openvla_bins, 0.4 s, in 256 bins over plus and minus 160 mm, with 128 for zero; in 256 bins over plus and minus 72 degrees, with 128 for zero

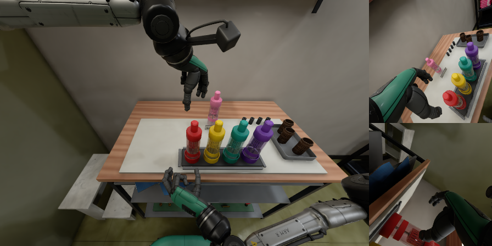R -3 169 422, 0 -57 82, -100 1 0, 73, tips 15 3 124, 23 91 125, 7 91 125, -10 40 66, -22 39 59. L 30 -71 368, 0 74 67, -52 57 -63, 70, tips 16 -4 124, 24 -89 126, 6 -89 125, -10 -40 66, -22 -40 59. Base. Head 0 38. Camera 522, 0 -75 -67

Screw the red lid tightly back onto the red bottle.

done
